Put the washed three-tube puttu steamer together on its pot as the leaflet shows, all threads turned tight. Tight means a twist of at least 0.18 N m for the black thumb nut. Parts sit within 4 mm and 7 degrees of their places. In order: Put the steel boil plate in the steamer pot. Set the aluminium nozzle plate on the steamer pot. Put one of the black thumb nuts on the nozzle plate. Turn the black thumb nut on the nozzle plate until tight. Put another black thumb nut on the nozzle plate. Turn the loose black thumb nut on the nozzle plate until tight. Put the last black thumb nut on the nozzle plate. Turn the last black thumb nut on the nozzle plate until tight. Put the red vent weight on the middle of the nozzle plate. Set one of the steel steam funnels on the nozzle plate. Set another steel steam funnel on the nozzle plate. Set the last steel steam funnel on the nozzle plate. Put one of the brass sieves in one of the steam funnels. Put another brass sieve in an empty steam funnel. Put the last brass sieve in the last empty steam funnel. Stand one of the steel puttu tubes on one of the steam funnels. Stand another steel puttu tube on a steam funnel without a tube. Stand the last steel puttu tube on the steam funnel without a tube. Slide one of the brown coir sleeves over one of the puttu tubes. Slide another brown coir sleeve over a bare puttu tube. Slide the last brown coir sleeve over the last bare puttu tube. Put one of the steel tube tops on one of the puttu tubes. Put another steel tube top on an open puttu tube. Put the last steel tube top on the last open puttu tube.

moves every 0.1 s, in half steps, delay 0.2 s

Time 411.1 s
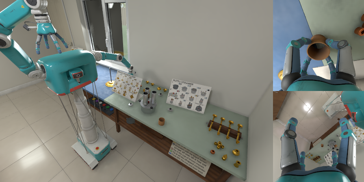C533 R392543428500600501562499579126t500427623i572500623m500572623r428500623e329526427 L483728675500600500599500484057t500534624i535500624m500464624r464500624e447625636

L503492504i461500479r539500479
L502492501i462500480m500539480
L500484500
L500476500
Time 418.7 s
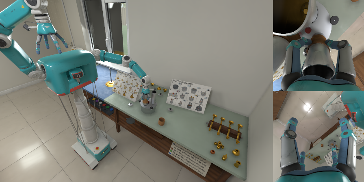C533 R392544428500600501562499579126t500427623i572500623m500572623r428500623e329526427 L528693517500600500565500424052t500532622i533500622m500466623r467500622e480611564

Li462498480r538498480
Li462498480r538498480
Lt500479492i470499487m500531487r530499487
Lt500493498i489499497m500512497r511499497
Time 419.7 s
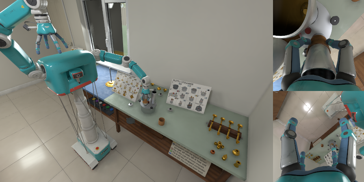C533 R392544428500600501562499579126t500427623i572500623m500572623r428500623e329527427 L528694517500600500565500424058t500535623i535500623m500463623r463500623e480612563

Lr491500500
L498496499t500504500i505500500
hold
hold
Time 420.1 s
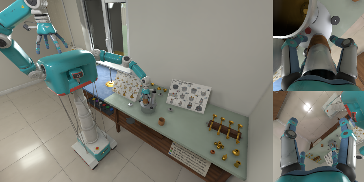C533 R392544428500600501562499579126t500427623i572500623m500572623r428500623e329526427 L528694517500600500565500424080t500547623i546500623m500453623r452500623e480612563

hold
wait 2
L499496502
L499494502
L499484502
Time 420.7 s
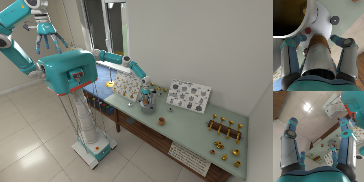C533 R392544428500600501562499579126t500427623i572500623m500572623r428500623e329526427 L528694517500600500565500424083t500549623i548500623m500452623r452500623e480611563

L499470502
L499446502
L498428499
L498420499
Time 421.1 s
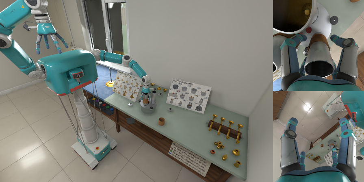C533 R392544428500600501562499579126t500427623i572500623m500572623r428500623e329526427 L528689517500600500565500424083t500549623i548500623m500452623r452500623e480609565

L497422501
L497440501
L499460502500500500500
L499478502
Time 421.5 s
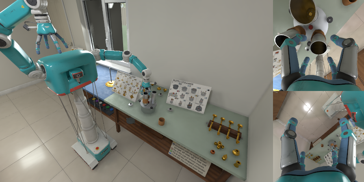C533 R392544428500600501562499579126t500427623i572500623m500572623r428500623e329526427 L528673517500600500565500424083t500549623i548500623m500452623r452500623e481600569

hold
hold
hold
B502500500
B510500500
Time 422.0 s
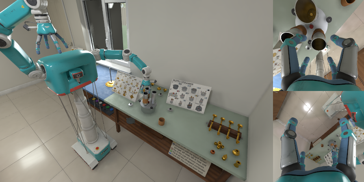C533 R392544428500600501562499579126t500427623i572500623m500572623r428500623e329526427 L528670517500600500565500424083t500549623i548500623m500452623r452500623e482597570

B520500500
L505502496 B529500500
B538500500
B547500500
